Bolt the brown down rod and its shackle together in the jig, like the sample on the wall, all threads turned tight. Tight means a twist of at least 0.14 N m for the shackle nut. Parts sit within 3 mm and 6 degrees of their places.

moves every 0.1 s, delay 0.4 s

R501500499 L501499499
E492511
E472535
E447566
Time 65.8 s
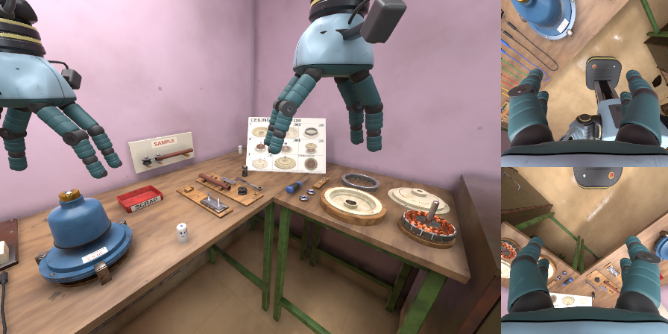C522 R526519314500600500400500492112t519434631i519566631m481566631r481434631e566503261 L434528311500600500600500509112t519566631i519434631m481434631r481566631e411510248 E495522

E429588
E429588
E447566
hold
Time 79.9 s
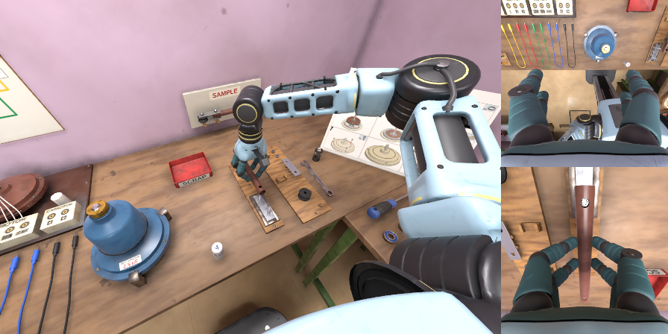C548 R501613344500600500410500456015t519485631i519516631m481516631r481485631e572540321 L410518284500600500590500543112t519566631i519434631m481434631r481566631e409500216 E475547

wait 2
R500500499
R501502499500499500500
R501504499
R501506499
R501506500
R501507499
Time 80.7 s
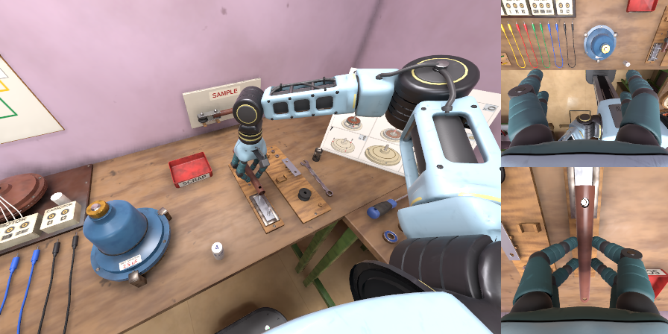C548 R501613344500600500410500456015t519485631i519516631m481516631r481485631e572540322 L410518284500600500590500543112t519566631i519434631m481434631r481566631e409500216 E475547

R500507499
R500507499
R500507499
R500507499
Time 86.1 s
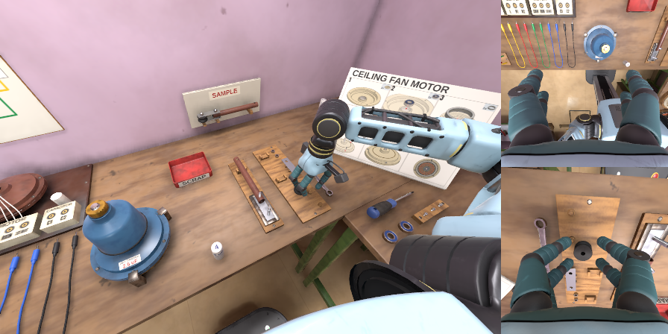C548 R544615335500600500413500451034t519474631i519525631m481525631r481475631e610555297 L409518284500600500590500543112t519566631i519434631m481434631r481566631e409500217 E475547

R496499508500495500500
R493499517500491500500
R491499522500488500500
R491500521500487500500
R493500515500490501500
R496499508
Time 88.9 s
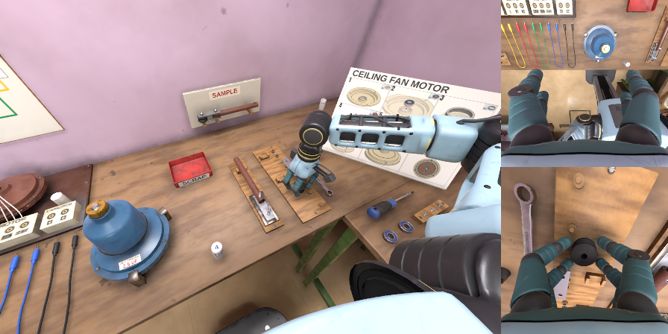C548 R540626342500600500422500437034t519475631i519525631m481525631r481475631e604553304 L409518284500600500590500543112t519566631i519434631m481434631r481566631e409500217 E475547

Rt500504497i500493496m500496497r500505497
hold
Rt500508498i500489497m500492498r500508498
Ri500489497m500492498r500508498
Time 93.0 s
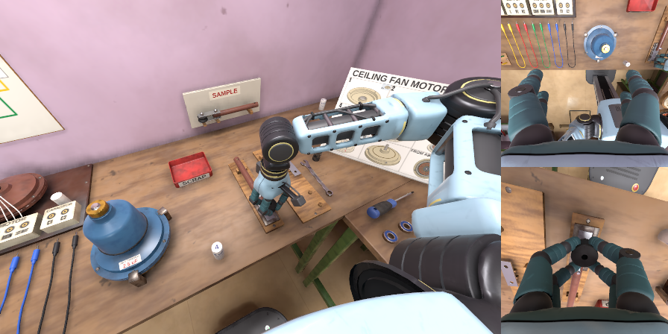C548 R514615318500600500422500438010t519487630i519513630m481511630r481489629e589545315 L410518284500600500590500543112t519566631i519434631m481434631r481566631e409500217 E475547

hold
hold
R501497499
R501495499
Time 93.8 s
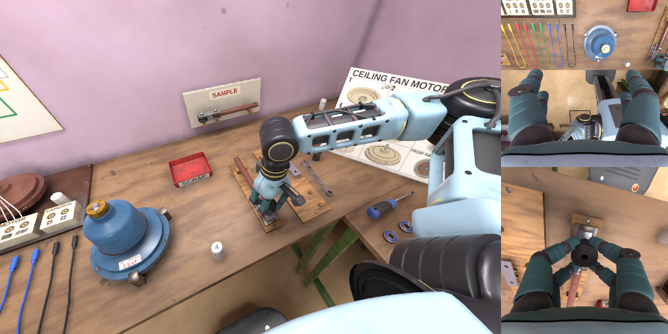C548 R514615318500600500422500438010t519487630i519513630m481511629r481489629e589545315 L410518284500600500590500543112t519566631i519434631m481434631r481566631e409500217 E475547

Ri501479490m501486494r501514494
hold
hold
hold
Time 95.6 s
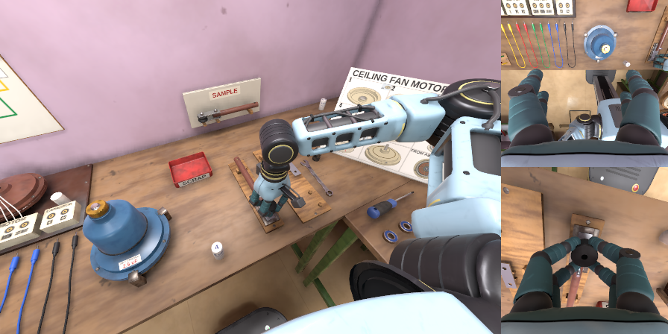C548 R514617317500600500421500438010t519487630i519513630m481511630r481489630e589546315 L409518284500600500590500543112t519566631i519434631m481434631r481566631e409500217 E475547

R500507499
R500507499
R500508499
R500508499
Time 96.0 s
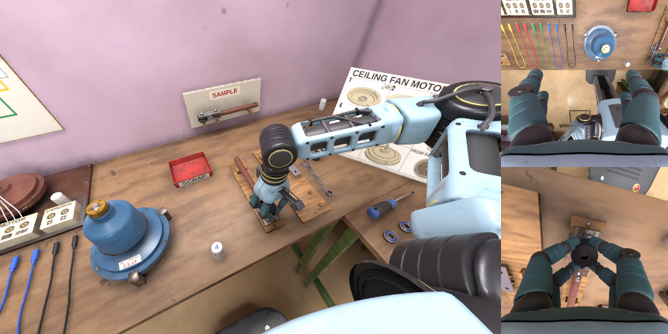C548 R514619317500600499422500438010t519487630i519513630m481511630r481489630e589547316 L409518284500600500590500543112t519566631i519434631m481434631r481566631e409500217 E475547

R500508499i501479489m501487494r501514494
R500507499
R501505499
R501503499
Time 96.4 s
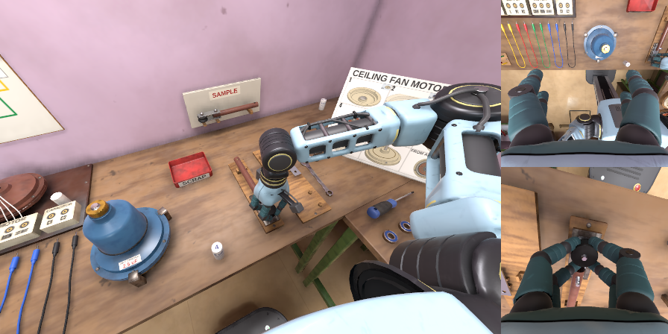C548 R514622317500600500422500438010t519487630i519513630m481511630r481489630e589548316 L409518284500600500590500543112t519566631i519434631m481434631r481566631e409500217 E475547

hold
hold
R500500499t499510496i501481491m501488495r501512495
Rt500505498i500491496m500495498r500506498
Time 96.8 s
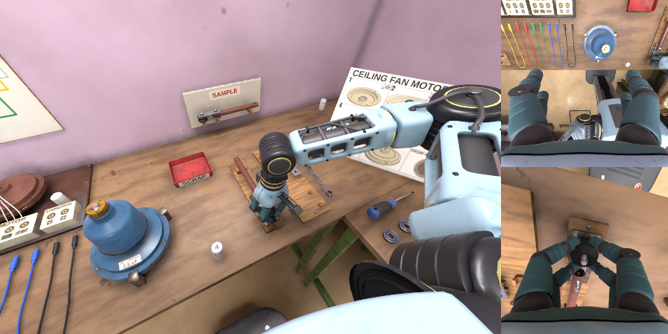C548 R514624317500600500422500438010t519487630i519513630m481511630r481489630e588549316 L410518284500600500590500543112t519566631i519434631m481434631r481566631e409500217 E475547

Rt500499500i500501500m500501500r500499500
Rt500498500i500502500m500503500r500497500
Rt500496500i500504500m500504500r500495500
Rt500489500i500510500m500512500r500488500
Rt499487501i500512500m500515501r500486501
Ri500508501m500510501r500488501
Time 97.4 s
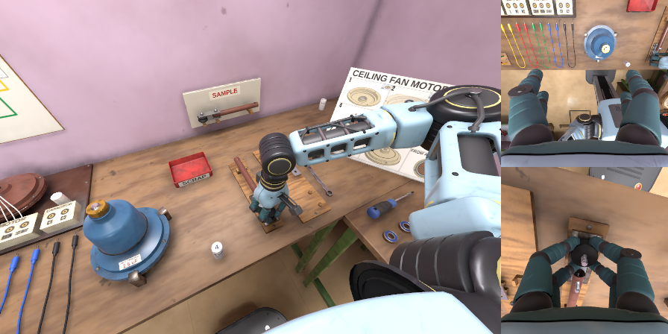C548 R514624317500600500422500438013t519486630i519515631m481512630r481488630e588549316 L409518284500600500590500543112t519566631i519434631m481434631r481566631e409500217 E475547

Rt500497501r500495501
Rt500501500i500500501
Ri500499500
hold
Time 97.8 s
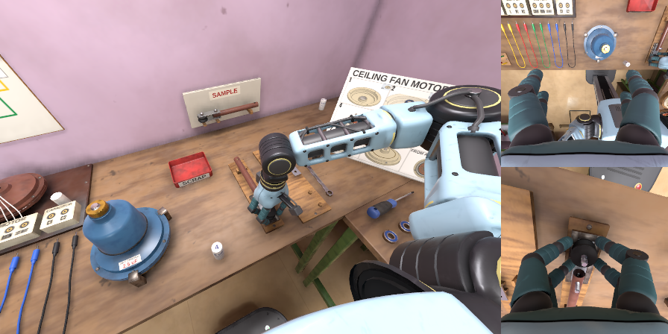C548 R514624317500600500422500438034t519474631i519524631m481523630r481477630e588549316 L409518284500600500590500543112t519566631i519434631m481434631r481566631e409500217 E475547

hold
R500487500t500499500i500501499m500501500r500499500
R501474502i500502500
R506462512500501500500e509487492
R511459525500503500500i500501500m500501500
R518469541500505500500
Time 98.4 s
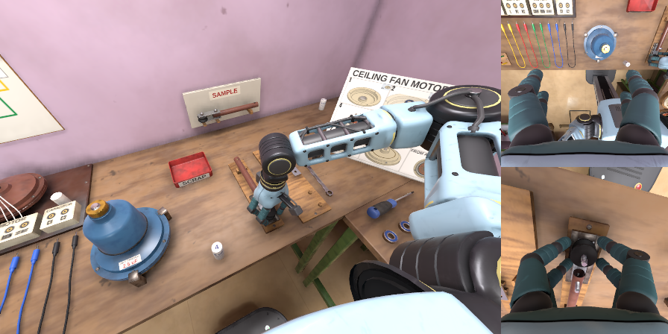C548 R514624317500600500422500438035t519474631i519526631m481526631r481474631e588549316 L409518284500600500590500543112t519566631i519434631m481434631r481566631e409500217 E475547

R523482554500506500500
R527493562500506500500
R528499566501507499500
R529501568501508499500
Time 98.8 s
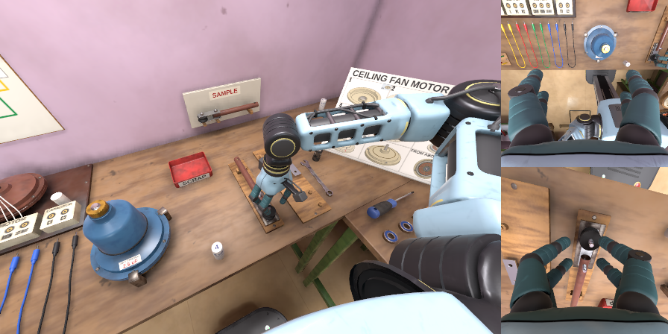C548 R516614322500600500420500439038t519473631i519527631m481527631r481473631e591546314 L410518284500600500590500543112t519566631i519434631m481434631r481566631e409500217 E475547

R529503567501508499500
R528505564501508499500e490499507
R526507559502508499500
R522508549502507499500
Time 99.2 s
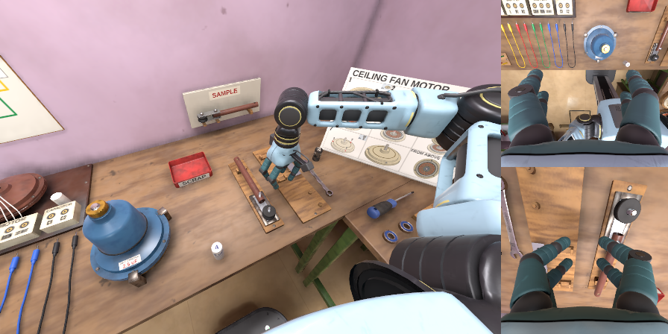C548 R524611341500600499417499445038t519473631i519527631m481527631r481473631e594547312 L409518284500600500590500543112t519566631i519434631m481434631r481566631e409500217 E475547

R517509538502506500500
R511507523
hold
hold
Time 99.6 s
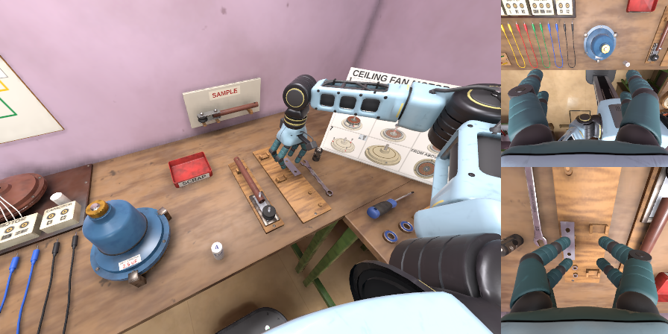C548 R533613362500600499412500453038t519473631i519527631m481527631r481473631e591547314 L410518284500600500590500543112t519566631i519434631m481434631r481566631e409500217 E475547

R500500500501501499500
hold
hold
hold
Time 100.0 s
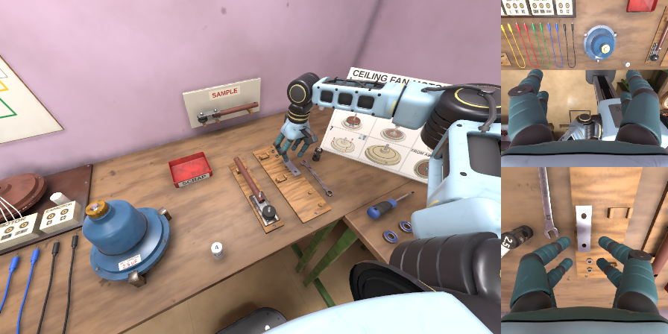C548 R535614368500600500410500456038t519473631i519527631m481527631r481473631e590548315 L410518284500600500590500543112t519566631i519434631m481434631r481566631e409500216 E475547

hold
hold
hold
hold
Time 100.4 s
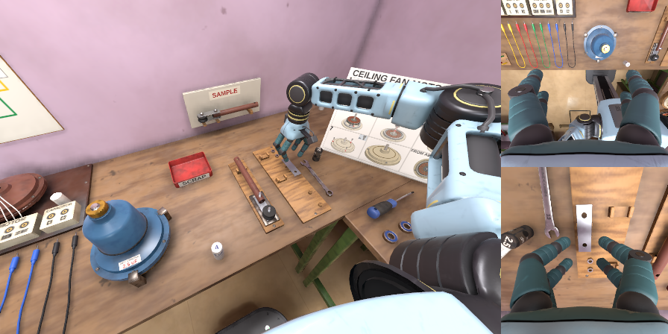C548 R535615368500600500410501457038t519473631i519527631m481527631r481473631e590548315 L410518284500600500590500543112t519566631i519434631m481434631r481566631e409500217 E475547

R500507499
R500516500
R500524500
R500527500500499501500
R500525499
R500520499
R500512498
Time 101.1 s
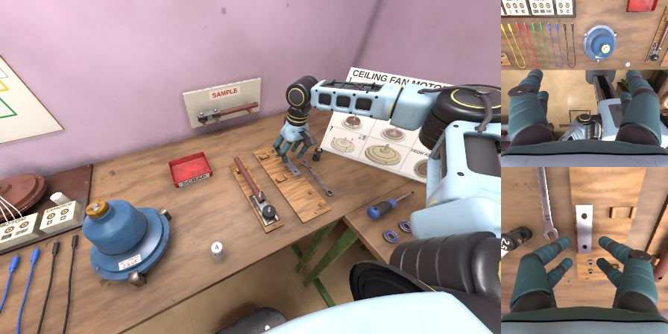C548 R535617369501600500410501457038t519473631i519527631m481527631r481473631e589548316 L410518284500600500590500543112t519566631i519434631m481434631r481566631e409500217 E475547

hold
hold
R500500499
hold
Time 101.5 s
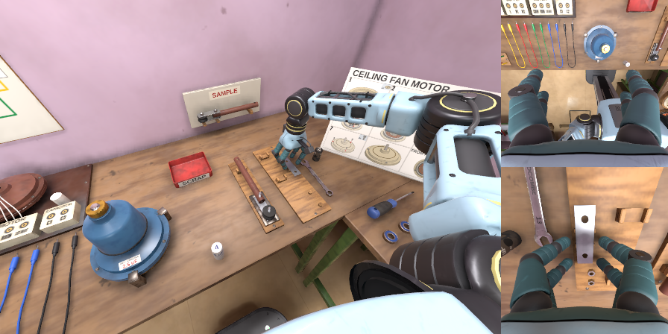C548 R535625369500600500410500456038t519473631i519527631m481527631r481473631e589551316 L410518284500600500590500543112t519566631i519434631m481434631r481566631e409500216 E475547

hold
Rt500505500i500495500m500495500r500505500
hold
Rt500505500i500495500r500505500
Rt500505500i500495500m500495500r500505500
Rt500505500i500495500m500496500r500505500
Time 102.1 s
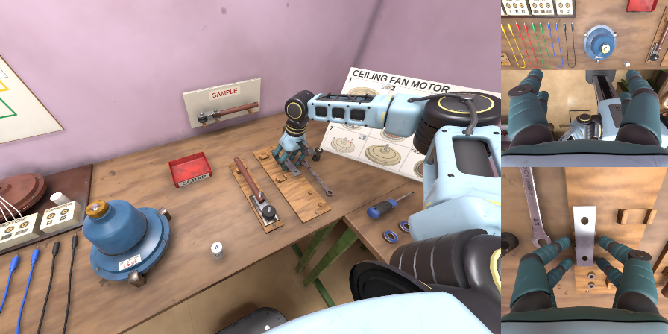C548 R535626369500600500410500456038t519473631i519527631m481527631r481473631e589551316 L410518284500600500590500543112t519566631i519434631m481434631r481566631e409500217 E475547

Rt500505500i500495500m500496500r500505500
Rt500501500i500499500m500499500r500501500
Rt500505498i500492497m500492497r500507497
Rt500509496i500484494m500485494r500514494
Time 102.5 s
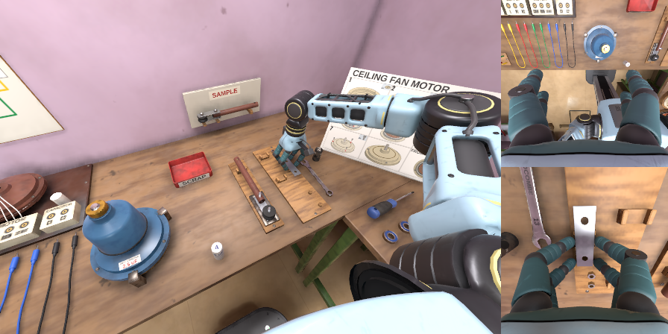C548 R535626369500600500410500456025t519480631i519521631m481521631r481479631e589551316 L410518284500600500590500543112t519566631i519434631m481434631r481566631e409500217 E475547

Rt500513495i500479492m500480492r500519492
Ri500480492r500518493
hold
Rm500482493
hold
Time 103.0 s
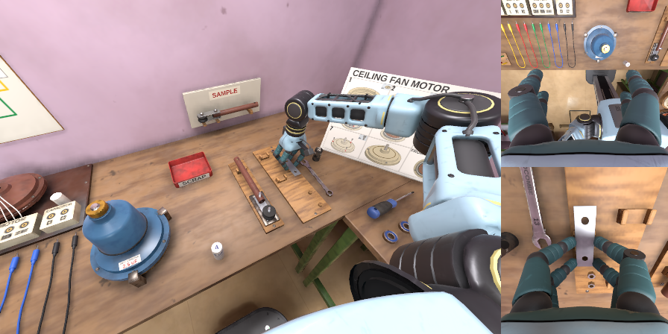C548 R535626369500600500410500456021t519482631i519519631m481519630r481482630e589551316 L410518284500600500590500543112t519566631i519434631m481434631r481566631e409500217 E475547

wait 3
R499498499
hold
hold
R500487499
R499474497
R494462488e504486496
R486458477
R477466462
R470478451
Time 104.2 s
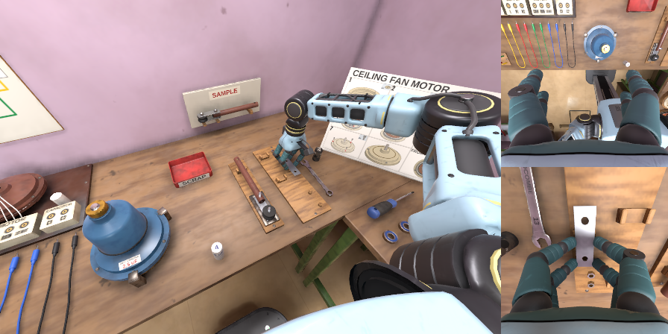C548 R535625369500600500410500456020t519482630i519519631m481519630r481482630e589551316 L410518284500600500590500543112t519566631i519434631m481434631r481566631e409500216 E475547

R465488443
R462494440
R461496438e490493505
R462497438e485491507
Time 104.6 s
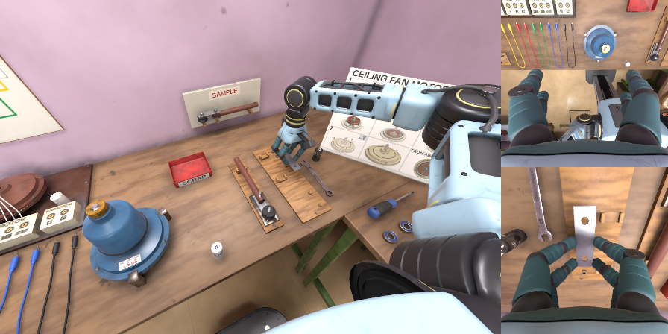C548 R531613362499600501410500456020t519482630i519519631m481519630r481482630e591547314 L410518284500600500590500543112t519566631i519434631m481434631r481566631e409500217 E475547

R465500442499500500500
R470504449
R478510463
R486513476
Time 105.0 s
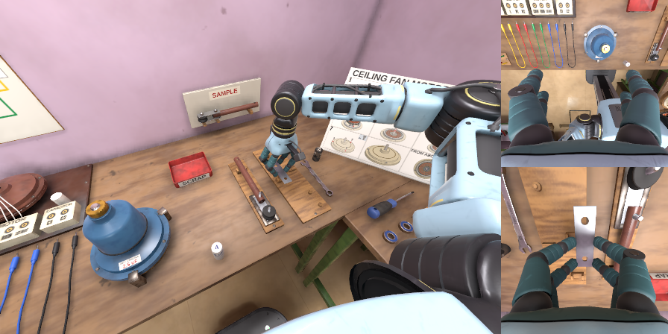C548 R521611346500600501410500456020t519482630i519519631m481519630r481482630e590546315 L410518284500600500590500543112t519566631i519434631m481434631r481566631e409500217 E475547

R493512487
hold
hold
hold
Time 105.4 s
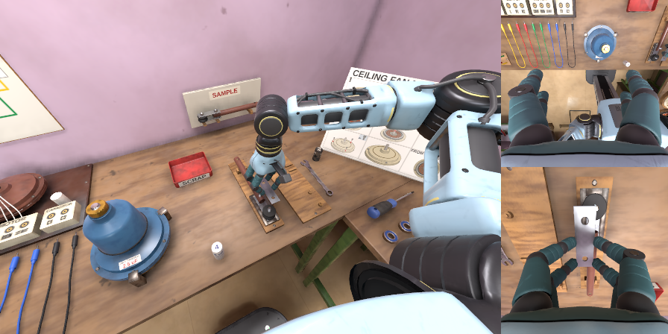C548 R511612331500600501410501456020t519482630i519519631m481519630r481482630e586544317 L410518284500600500590500543112t519566631i519434631m481434631r481566631e409500217 E475547

hold
hold
hold
hold
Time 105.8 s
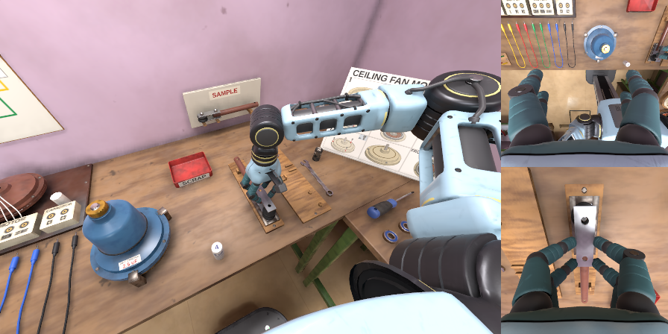C548 R509615328500600500410500456020t519482630i519519631m481519630r481482630e584544318 L410518284500600500590500543112t519566631i519434631m481434631r481566631e409500217 E475547

R500501499
R501503499
R501505499
R501506499
R501507499
R501507500
R500508500
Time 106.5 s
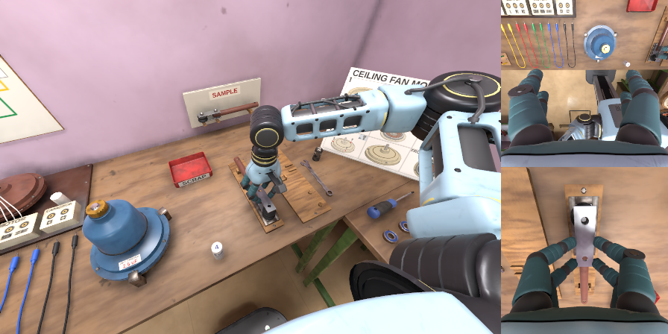C548 R509615328500600500410500456020t519482630i519519631m481519630r481482630e584544318 L410518284500600500590500543112t519566631i519434631m481434631r481566631e409500217 E475547

R500508499
R500508499
R500507499
R500505499
